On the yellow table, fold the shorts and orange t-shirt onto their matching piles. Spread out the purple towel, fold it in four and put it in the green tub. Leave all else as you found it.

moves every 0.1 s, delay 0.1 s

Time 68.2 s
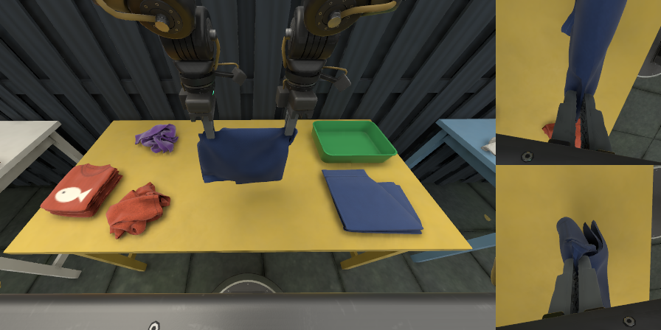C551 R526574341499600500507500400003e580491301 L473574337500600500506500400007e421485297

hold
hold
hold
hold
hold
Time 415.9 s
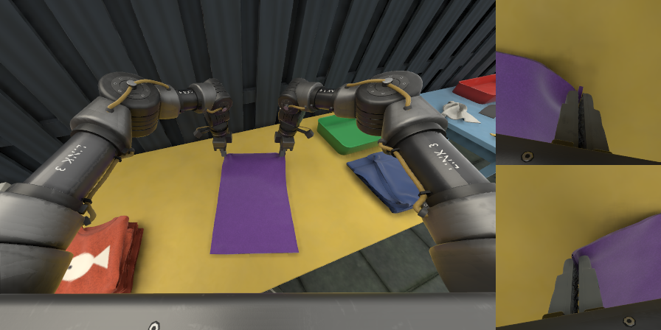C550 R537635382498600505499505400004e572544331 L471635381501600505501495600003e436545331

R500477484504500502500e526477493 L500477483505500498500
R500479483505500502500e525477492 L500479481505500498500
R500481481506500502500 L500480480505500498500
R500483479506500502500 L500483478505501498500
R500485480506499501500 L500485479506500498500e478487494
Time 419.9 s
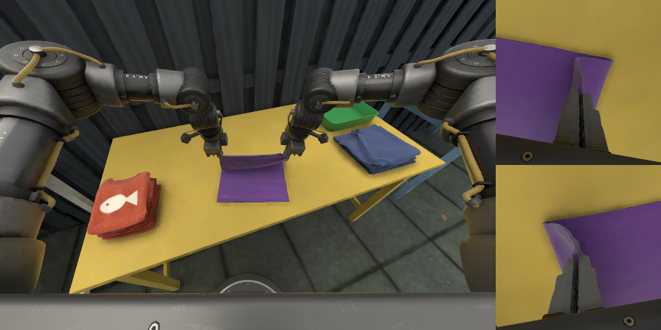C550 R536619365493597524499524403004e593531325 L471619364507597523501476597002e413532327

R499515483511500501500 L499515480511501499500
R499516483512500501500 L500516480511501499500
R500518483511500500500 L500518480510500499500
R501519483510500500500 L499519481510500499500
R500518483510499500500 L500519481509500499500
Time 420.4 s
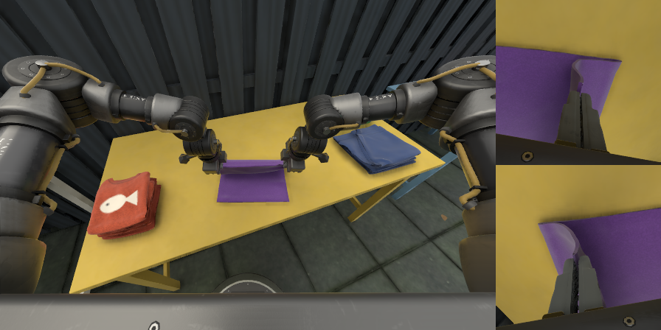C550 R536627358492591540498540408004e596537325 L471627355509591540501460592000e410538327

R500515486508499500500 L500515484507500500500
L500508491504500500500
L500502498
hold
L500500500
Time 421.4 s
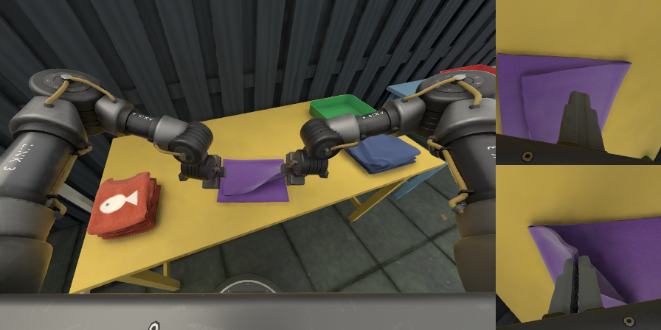C550 R536633353492587549499549413004e596542326 L471632349510586550502450587000e412543329

R500500498501500500500 L513499493507510501500
R500499497 L514499492508510500500
R500499496501500500500 L516499492509511499500
R500500497502500500500 L516499492509511499500
R500500497 L517499492509511499500
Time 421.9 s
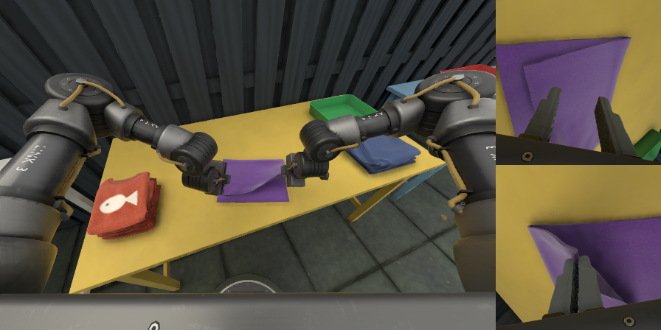C550 R536632351492586550499550413004e595542326 L477632346518580557516440579040e416546330

R500500496 L518499492509511499500
R500500496501500500500 L519500492509511498500
R500500496 L519501491509512498500
R500500496502500500500 L520502491508512497500
R499500496 L520502490508512496500e472535491
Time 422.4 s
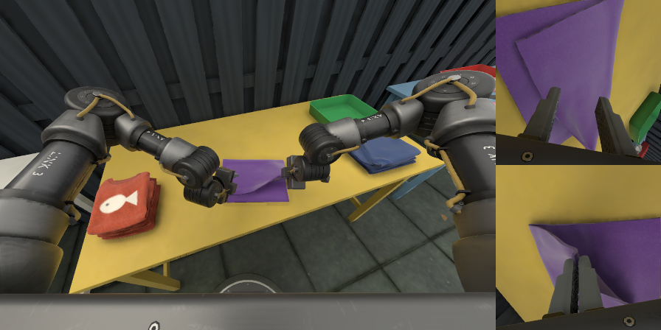C550 R536633350492585551499551414004e594543326 L486632342531570564528429564040e417553330

R499500496502500500500 L520502491508510496500e466539488
R500500496 L519502491507509496500e464542483
R500500496 L518500493506509497500e463548478
R500501496501500500500 L518501492506509496500e468554474
R500500497502500500500 L519500494506509496500e478551475
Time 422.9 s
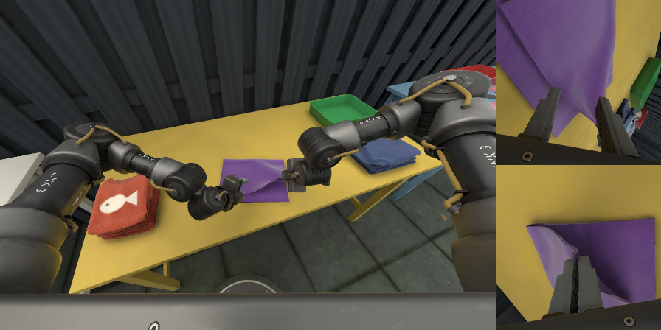C550 R536633348492584553499553415004e593543327 L496634338545561565534421550040e403572324

R500500497 L515500496506507496500e489540480
L512499498505506496500
R501500499 L507499499
hold
hold
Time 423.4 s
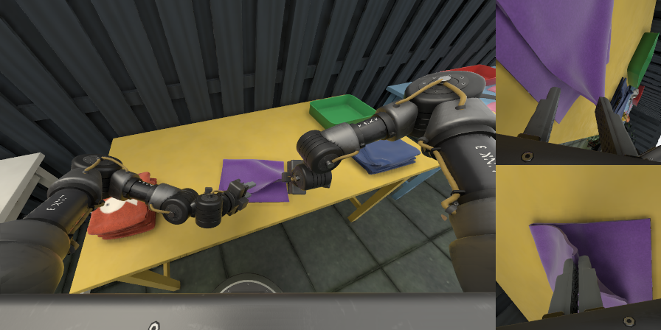C550 R536633347492584554499554416004e592543327 L502635336555554564535416541040e398588316

hold
L502502501
L504505502
L507508503
L509510504
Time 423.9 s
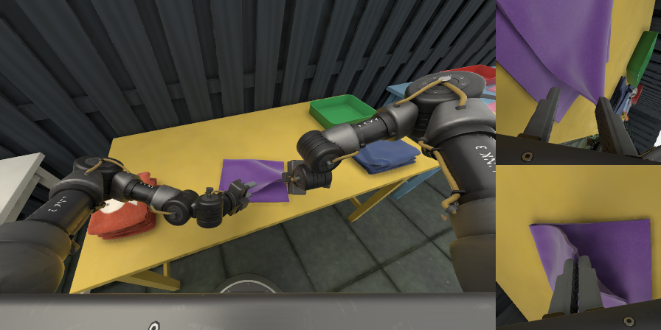C550 R536633346492584554499554416004e592543327 L503636336556553564535415540040e399590316

L511511505
L511511506
L511511508
L511510510
L511509511
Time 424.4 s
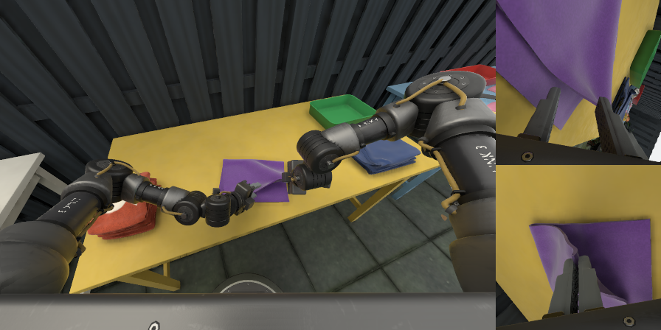C550 R536633346492584554499554416004e592543327 L508641339556553564535415540040e404593316

L511507512
L511505513
L510504514
L509502514
L507501514
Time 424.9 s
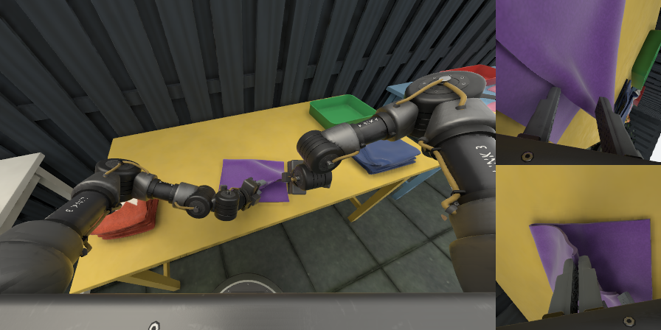C550 R536633346492584554499554416004e592543327 L513644345556553564535415540040e409594317

L505500511
L504500508
L502500505
hold
hold
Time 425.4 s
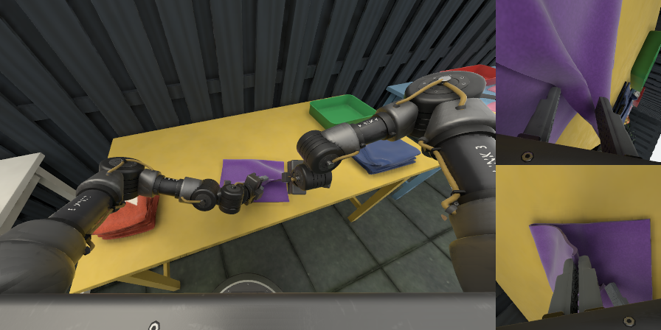C550 R536633346492584554499554416004e592543327 L516645350556553564535415540040e411593318

hold
hold
hold
L500500499
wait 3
R500496500 L499500497
R500493501 L499499494
R499490502 L498498492e499499501
R500489502 L498497491e499499501
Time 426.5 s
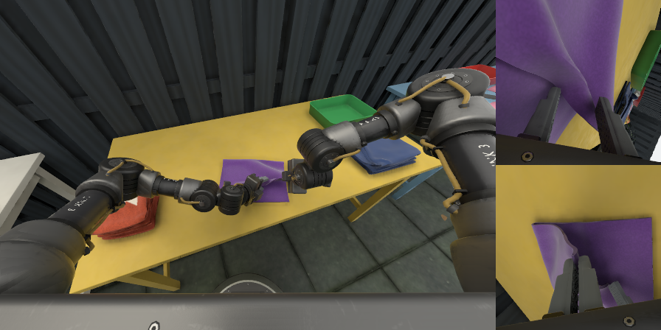C550 R536632347492584554499554416004e592542327 L516645349556553564535415540040e411593318

R500487502501501499500 L498497490e498500500
R500487503 L498497490e498501499
R500489502 L498498491e499501499
R500491502 L498498492
R500494501
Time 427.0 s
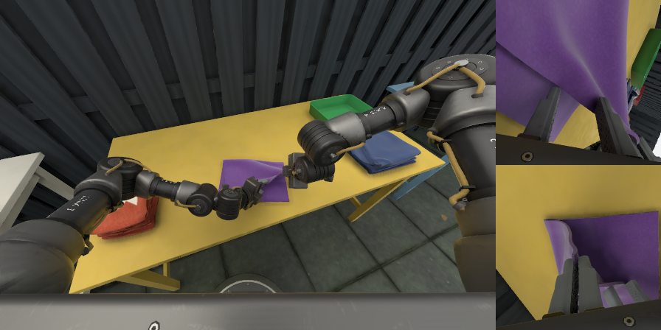C550 R536626348493583555498555416004e591537327 L515643344556553564535415540040e410593318

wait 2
R500500500
hold
L500499501500500500512
L501499504
L500499509
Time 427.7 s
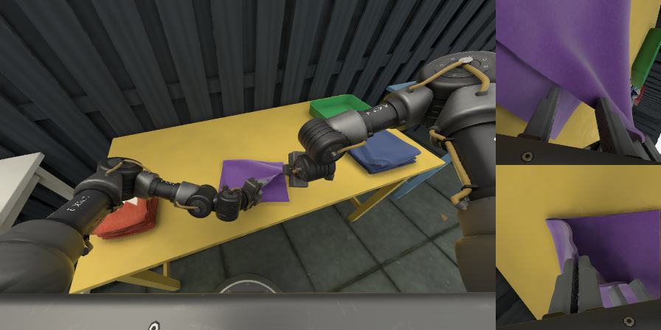C550 R536625348493583555498555416004e591536326 L514643344556553564535415540040e410593318

L500500512
L498500513
L497499512
L495499512
L494501512
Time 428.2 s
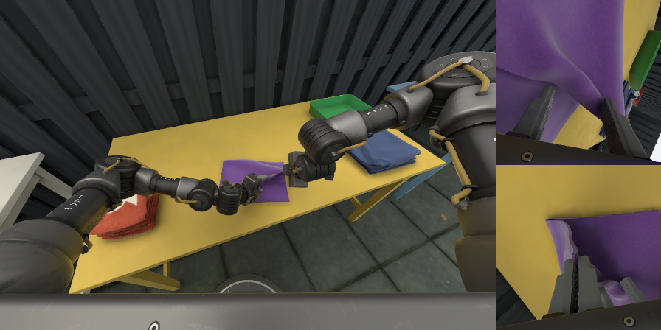C550 R536625348493583555498555416004e591536326 L514643349556553564535415540052e409592319

L494501511
L494500508
L495500506
hold
hold
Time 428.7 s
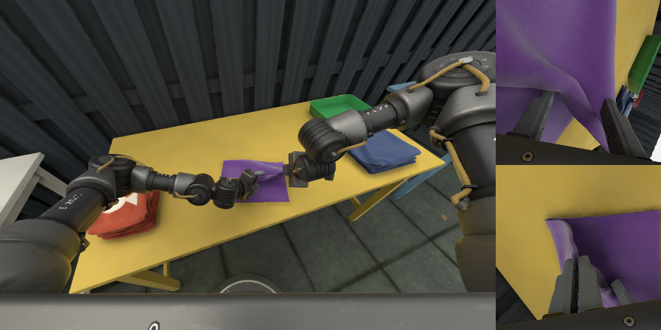C550 R536625348493583555498555416004e591536326 L511643353556553564535415540052e407590318

hold
hold
R500500501500500500500 L498497496
R500501503499500500500 L496495493e495496500
R500501505498499500500 L492491489501500500500e490495499
R501502507498499501500 L489488485e488495498
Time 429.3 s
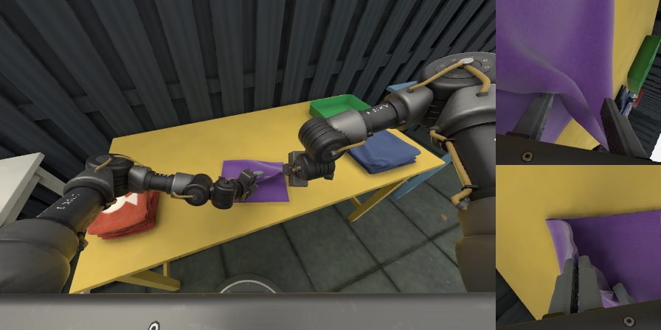C550 R536625349493584554499554416004e592536326 L510642352556553564535415540052e406590318

R501503508498499501500 L486487482e484495497
R501503509497500500500 L483486481e482494496
R500503510497500500500 L482486484499499500500
R500503510497500500500 L480486487498498501500
R500504510497500500500 L480487489496496503500
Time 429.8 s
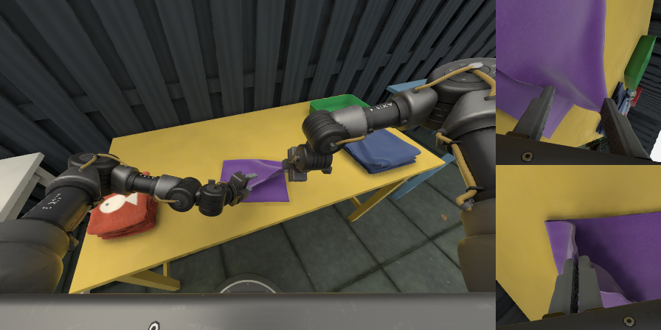C550 R537626353492586550499550413004e596537325 L502635344555553564534415541052e398587317

R500504510497500500500 L481489489493495505500
R500504509 L485491490492494506500
R500503507498500500500 L486493493492493506500
R500503506498500500500 L486494496493492506500
R500503506498500500500 L484494497491491507500
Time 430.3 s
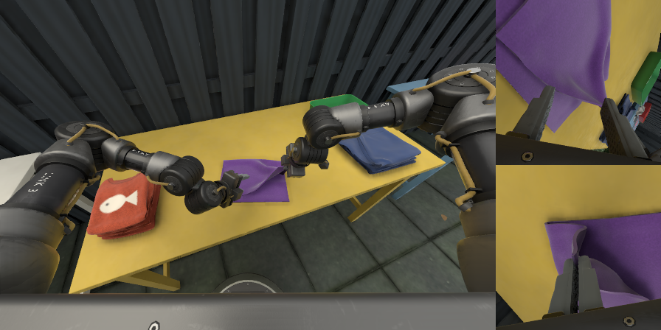C550 R536628357492589546499546411004e597539325 L494630339545564562536423552052e403568324

R499504508498500499500 L482493497488489508500
R499504509497500499500 L480493496486487509500
R499505509497501499500 L480494496485486509500
R500505509497501500500 L481496495485486509500e525456498
R500505508497500500500 L483498495486487508500e515462497
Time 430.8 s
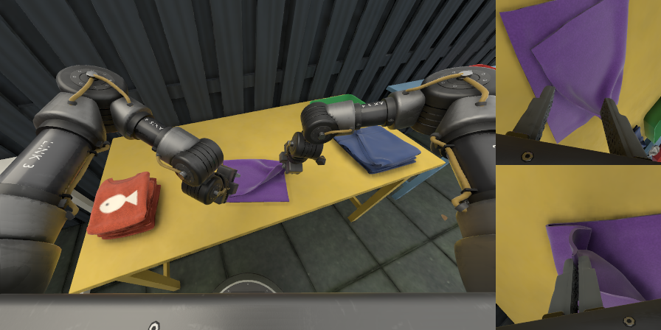C550 R536630362493591542499542409003e595541326 L486627337526580554533440573052e423542330

R500505508497500500500 L486499495486489506500e506474496
R500506508497500500500 L486502496486490505500
R499507508497500499500 L486503497486490504500
R499507507497500499500 L486504498487491504500
R500507507497500499500 L488505499487491503500
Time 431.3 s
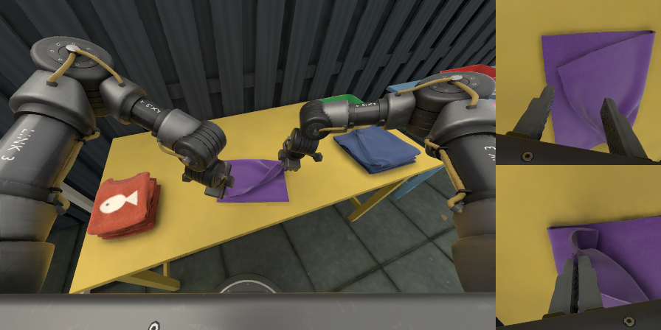C550 R536634366494593537499537407003e594543326 L478627335510592537522461590052e425532329

R501506507497500500500 L489506500487491502500
R501506506497500500500 L489507501486491502500
R500507506497500500500 L490508501487491502500
R500507505 L491509502488492501500
R500506504498501500500 L493510502490493501500
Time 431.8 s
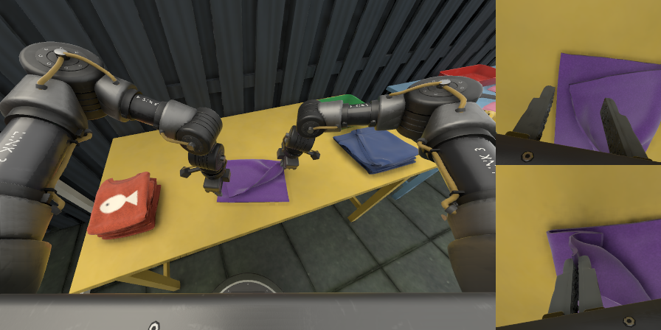C550 R536637369494594533499533406003e592545327 L473631335502599517509483598052e419533329

R500504503498501500500 L494508502492495501500
R500503503498500499500 L496506501494496500500
L497504500496497500500
hold
hold
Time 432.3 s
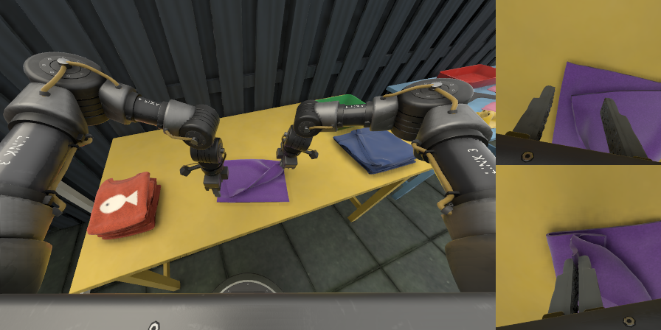C550 R536639370495595531499531405003e590547328 L471634336500600506501494600052e417537329

hold
R500500500500500500538 L501500500500500500490
R500500500
L500500500
hold
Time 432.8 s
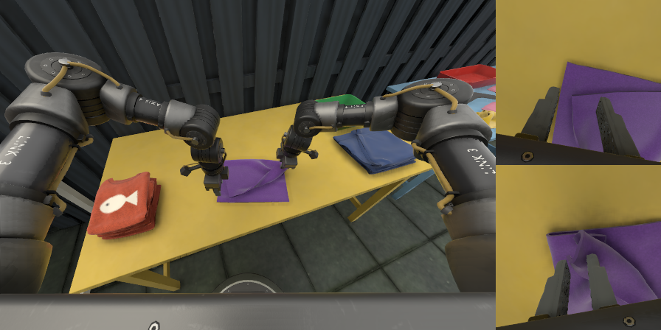C550 R536639370495595531499531405027e590547328 L471634336500600506501494600042e417537329

hold
hold
hold
hold
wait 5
R500493498499500500500e499493500
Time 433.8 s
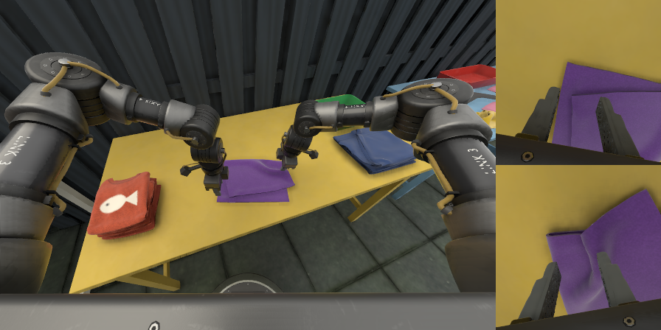C550 R536639370495595531499531405041e590547328 L471634336500600506501494600042e417537329

R501486496498500500500e500485499 L500502500
R502476493496501500500e501480498 L499503500499501500500
R503473489494501500500 L499504500
R503475485493501500500 L500505500498500500500
R503482482493500499500 L500506500
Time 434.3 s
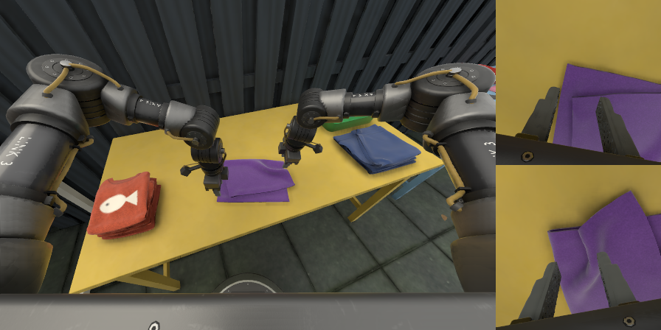C550 R537630367496597525498525403041e591540327 L471635336500600505502495600042e417537329

R502491476492500498500 L500506500499500500500
R501497472492500498500 L500506500499500500500
R500500466492500498500 L500505500
R500502463492500498500 L500505500499500500500
R499502463493501498500e500497500 L500505500
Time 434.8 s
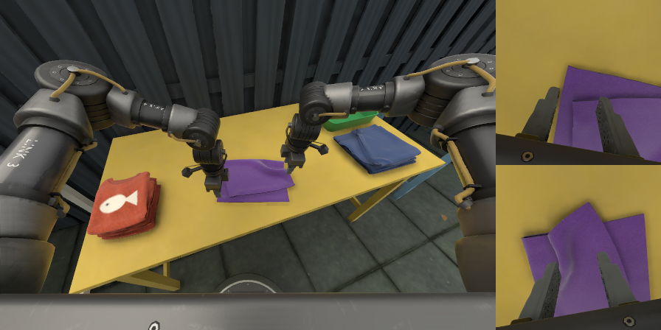C550 R538626354498599513499513401041e592536326 L471638336500600502502498600042e417540329

R498504466493501499500e497493500 L500506500499500500500
R498508472494500500500e495492500 L500506500
R498514478495500500500 L499506500499500500500
R499521483496500500500 L499505500
R499527486496500500500 L500505500499500501500
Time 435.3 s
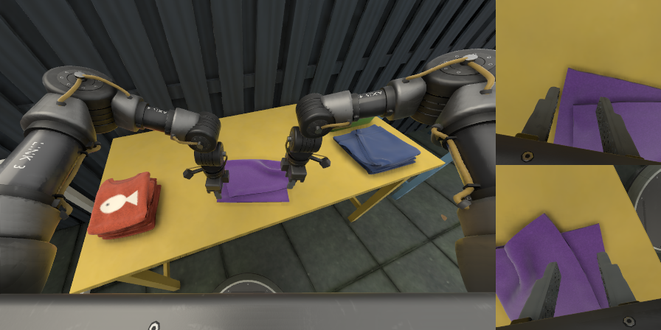C550 R537631340500600504498504400041e591535326 L471641336500600501502499600042e418542330

R499525491 L500504500
R499519494498500500500 L500503500
R499510497
hold
hold
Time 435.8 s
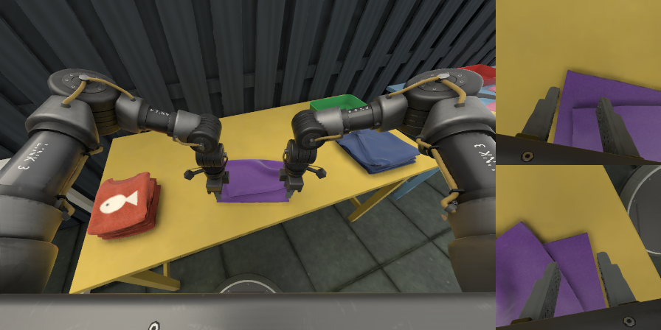C550 R537640336500600500498500400041e590542328 L471643336499600500502500600042e418544330

hold
R501507500 L501504500
R501513500 L502508501
R501518500 L503512502e505507501
R501518501e498509501 L503512502e503506502
R501512500e498506501 Le501503501
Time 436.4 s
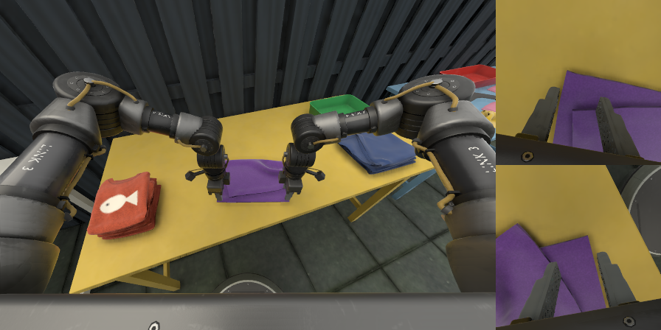C550 R537644336500600500498500400041e590545328 L471645336499600500502500600042e419545330

R500504500 L500502500
hold
hold
hold
R500501500 L500501500
R500503500 L500503500
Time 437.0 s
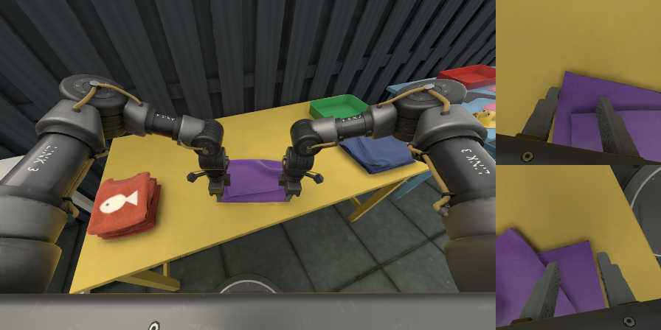C550 R537647336500600500498500400041e589547328 L472647336499600500502500600042e420546330

R500505500 L500506500
R500506500 L500507500
R500507500 L500506500
R500507500 L500506500
R500506500 L500506500
